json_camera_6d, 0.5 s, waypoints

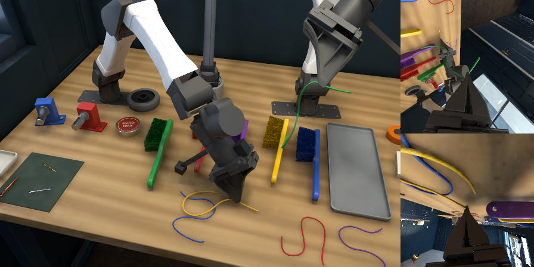R 78 143 764, 57 80 19, 33 -44 84, 0. L 218 -91 608, -64 77 7, -23 -11 -97, 0. Camera 1474, 0 -76 -65
{"right": {"position": [0.078, 0.143, 0.764], "rotation": [-0.752, 0.413, 0.514, 0.331, -0.437, 0.836], "gripper": 0.000}, "left": {"position": [0.218, -0.091, 0.608], "rotation": [0.733, 0.632, -0.250, -0.233, -0.111, -0.966], "gripper": 0.000}}

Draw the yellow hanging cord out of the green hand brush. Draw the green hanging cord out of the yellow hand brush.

{"right": {"position": [0.079, 0.144, 0.765], "rotation": [-0.752, 0.413, 0.514, 0.331, -0.437, 0.836], "gripper": 0.000}, "left": {"position": [0.218, -0.091, 0.608], "rotation": [0.733, 0.632, -0.249, -0.234, -0.109, -0.966], "gripper": 0.000}}
